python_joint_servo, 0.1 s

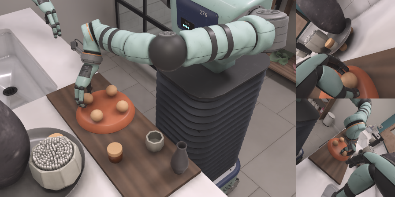R joints 103 88 -90 93 -63 85 88, 481 -298 197, 0 0 -100, 7 100 0, 81, tips 13 -10 103, 18 89 104, 3 90 105. L joints 104 14 -88 80 108 -121 167, 506 -62 61, 0 0 -100, -79 -62 0, 43, tips 13 -11 104, 18 -68 105, 3 -67 105. Torso joints 229. Base. Camera 771 604 696, -45 -58 -68, -79 61 0
right.servo_j([1.802, 1.539, -1.573, 1.620, -1.106, 1.477, 1.531])
right.gripper.move(0.081)
right.move_thumb(0.013, -0.010, 0.103)
right.move_index(0.018, 0.089, 0.104)
right.move_middle(0.003, 0.090, 0.105)
left.servo_j([1.823, 0.242, -1.530, 1.399, 1.886, -2.103, 2.919])
left.gripper.move(0.043)
left.move_thumb(0.013, -0.011, 0.104)
left.move_index(0.018, -0.068, 0.105)
left.move_middle(0.003, -0.067, 0.105)
torso.move(0.229)
base.move(0.000, 0.000, 0.000)

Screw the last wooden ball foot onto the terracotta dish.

left.servo_j([1.823, 0.242, -1.531, 1.402, 1.886, -2.103, 2.920])
left.gripper.move(0.037)
left.move_thumb(0.013, -0.016, 0.104)
left.move_index(0.018, -0.063, 0.105)
left.move_middle(0.003, -0.063, 0.105)
